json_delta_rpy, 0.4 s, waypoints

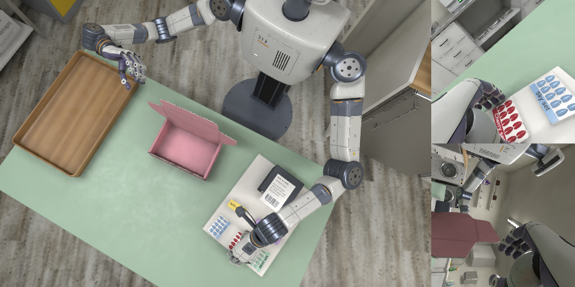R 472 -319 245, 64 74 -20, -63 65 43, 40, tips 15 20 124, 21 74 125, 4 75 125, -12 75 122, -27 77 109. L 712 257 25, -1 -7 -100, -100 7 0, 75, tips 15 -2 125, 21 -92 126, 4 -92 125, -13 -91 121, -28 -92 108. Base. Camera 650 124 1055, -19 -13 -97, -56 83 -1

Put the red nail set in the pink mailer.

{"right": {"position": {"x": -0.2, "y": 0.1, "z": 0.0}, "grip": 0.42, "thumb": {"thumb_x": 0.1, "thumb_y": -0.3, "thumb_z": 0.0}, "index": {"index_x": 0.0, "index_y": 0.3, "index_z": 0.0}, "middle": {"middle_x": 0.0, "middle_y": -0.4, "middle_z": 0.2}, "ring": {"ring_x": 0.0, "ring_y": -0.2, "ring_z": 0.0}, "little": {"little_x": 0.0, "little_y": -0.2, "little_z": 0.0}}, "left": {"position": {"x": 0.0, "y": 0.1, "z": 0.1}, "rotation": {"roll": 0.0, "pitch": -0.2, "yaw": -0.8}, "grip": 0.60, "thumb": {"thumb_x": 0.1, "thumb_y": -13.8, "thumb_z": 0.1}, "index": {"index_x": 0.0, "index_y": 7.1, "index_z": 0.1}, "middle": {"middle_x": -0.2, "middle_y": 4.4, "middle_z": 0.0}, "ring": {"ring_x": 0.5, "ring_y": 2.4, "ring_z": 0.0}, "little": {"little_x": 0.0, "little_y": 2.2, "little_z": 1.1}}, "base": {"forward": -0.2, "left": 0.0, "turn_left": 0.0}}
